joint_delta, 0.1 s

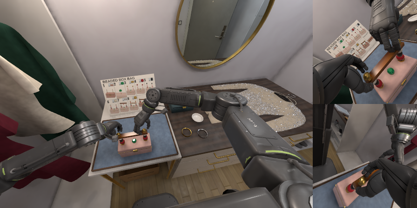R joints 76 27 -88 91 111 -69 -59, 433 0 1054, -7 -4 -100, -46 89 -1, 35, tips 13 15 105, 20 63 105, 6 63 105, -9 34 56, -18 33 50. L joints 47 55 -64 134 36 -75 62, 431 131 1053, -2 -9 -100, -98 22 0, 36, tips 12 -15 104, 20 -63 105, 5 -64 105, -8 -34 56, -18 -33 50. Torso joints 865. Base. Camera 135 -13 1538, 70 -12 -71, -17 -98 0

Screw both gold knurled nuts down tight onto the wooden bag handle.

R497502502500501501496500t500500501i500499500m500500500r500500500l500500500 L500500500500500500500499t500500500i500500500m500500500r500500500l501500501 B500500500
